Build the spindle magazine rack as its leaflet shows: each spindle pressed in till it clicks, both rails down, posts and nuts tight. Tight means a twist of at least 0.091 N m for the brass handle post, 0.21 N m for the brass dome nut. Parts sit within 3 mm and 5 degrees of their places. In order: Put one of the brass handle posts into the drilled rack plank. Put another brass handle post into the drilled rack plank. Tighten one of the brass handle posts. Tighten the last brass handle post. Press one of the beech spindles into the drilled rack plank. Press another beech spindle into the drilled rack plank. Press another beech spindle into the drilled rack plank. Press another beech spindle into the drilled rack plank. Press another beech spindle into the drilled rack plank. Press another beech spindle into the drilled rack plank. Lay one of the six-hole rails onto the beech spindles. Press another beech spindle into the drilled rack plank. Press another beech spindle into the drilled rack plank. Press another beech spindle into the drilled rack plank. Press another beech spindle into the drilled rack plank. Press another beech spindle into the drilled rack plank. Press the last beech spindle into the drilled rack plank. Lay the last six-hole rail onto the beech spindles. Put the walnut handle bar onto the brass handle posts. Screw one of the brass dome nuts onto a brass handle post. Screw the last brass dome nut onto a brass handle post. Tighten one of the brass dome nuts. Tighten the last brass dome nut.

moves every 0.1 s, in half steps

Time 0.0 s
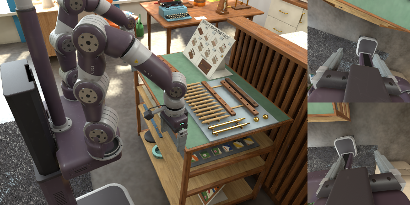C538 R517662402501600500547499412094e455564402 L472660530500600500547500412094e417567493

R496502498 L496502498
R497496497 L496496498
R497486497e541488500 L496486498e536494525
R497472497e541472500 L497472500e538478526
R496458495e540460502 L497458500e537466524
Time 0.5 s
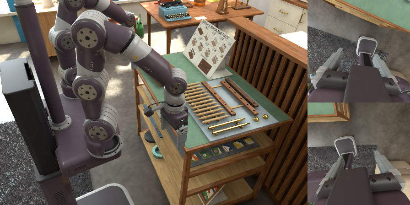C538 R518657402501600500547499412094e455561402 L472656530500600499547500412094e417564493

R495448497e534460501 L496448498e533466522
R496446498e534458501 L496446498e533464522
R497454497e541460500 L496454498e537466524
R497460497e544460501 L496460498e540466527
R497462497e544460501 L497462500e540466527
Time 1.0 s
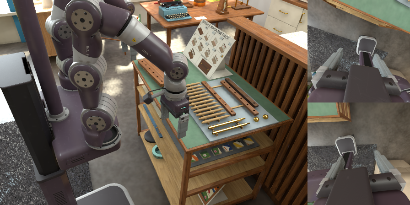C538 R517645402501600500547499412094e453550402 L472643530500600499547500412094e417553492

R497460497e544460501 L497460500e540466527
R496460495e544460501 L496460498e538468526
R496458495e544460501 L493458498e538466526
R495458497e544460501 L494458499e538466526
R496462495e546460499 L496462498e541468529
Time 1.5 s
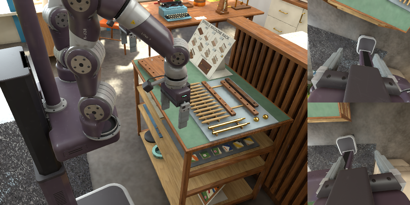C538 R517634402501600500547499412094e453539402 L472632530500600500547500412094e416541492

R497470497e551462500 L496470498e544468529
R497482497e552474501 L496482498e545480531
hold
hold
hold
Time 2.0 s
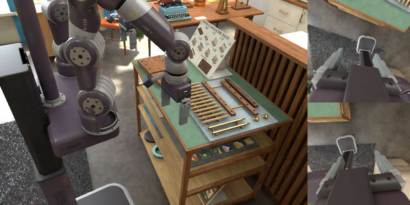C538 R517631402501600500547499412094e454533402 L472629530500600499547500412094e417536493

hold
hold
B502502499
L497500500 B506508498
B511516496
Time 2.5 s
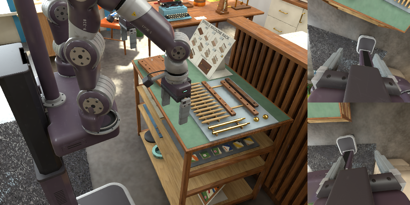C538 R518631403501600500547500412094e455533403 L473629531500600500547500412094e418536494

B517524494
B524532492
B529539490
B533544488
B537549487
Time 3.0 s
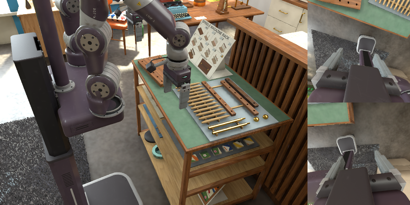C538 R520631424501600500544499410094e457533423 L480629554500600499544500410094e423536516

B540552487
B542555486
B543557485
B543558485
B542556486
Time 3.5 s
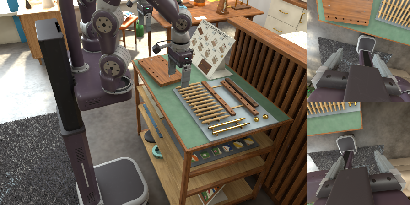C538 R526631455501600499539499408094e462533456 L492629587500600499539500408094e433536550

B540554486
B538551487
B535547488
B530542490
B526536491
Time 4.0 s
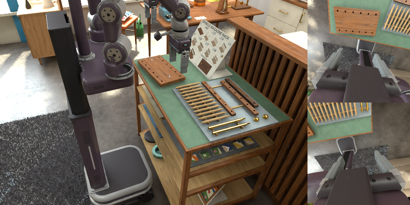C538 R528630480501600499535499406094e471533486 L500629613501600499535499406094e447537583

B521528492
B516520494
B510512497
hold
hold
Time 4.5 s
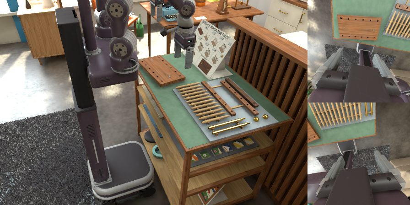C538 R533631487501600500534499406094e476534496 L507629621500600499533500406094e452537594

hold
hold
hold
hold
hold
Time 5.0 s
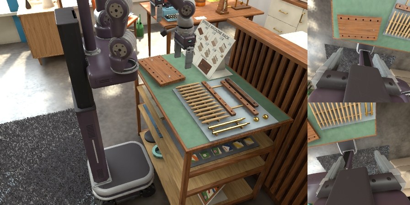C538 R533631488500600500534499406094e476534496 L507629621500600499534500406094e453537595

hold
R516520495500500500460 L496498498500454500460
R537542491500500500460 L497498500500408500460
R557564488500500500460 L503500500500386500461
R567572485500502500476 L506502498500392500500
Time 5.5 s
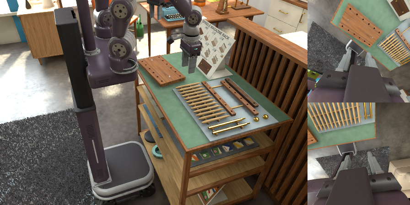C538 R541641486500600500534500406036e488536494 L507629621500600499582500443034e453537595

R572578484 L520516484500424500500
R572580484 L537532470500456500500
R570580485500500497500 L559546458502470499500
R569578483 L570556449502470499500
R570578482 L574560446502466499500
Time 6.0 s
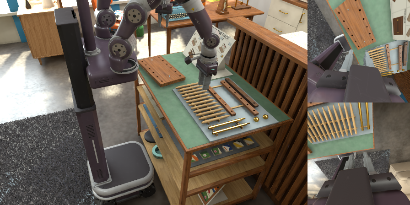C538 R560662481499600500533501406030e514549489 L520640611499600501598501481034e464541595

R570576485 L574560446500464497500
R570578485 L574560446499462496500
R570578485 L571560445499462496500
R569578483 L570556449500462497500
R569578483 L568554451499462498500
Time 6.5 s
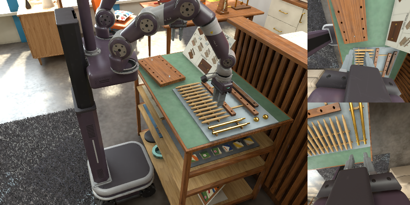C538 R579682477499600500533501406030e533569486 L539656597498600501599501516034e484552592

R570578485 L568554451497462497500
R567580487 L564552452499462496500
R557586488 L554544459499466496500
R544590491 L542534469499474496500
R523584494 L523518484500486497500
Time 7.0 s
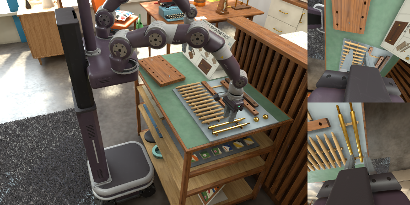C538 R594705474499600500533501406030e544596483 L553668586499600501590501544034e498566587

R509568498
R500538500
R498512501 L496498501499500498500
hold
L498498501
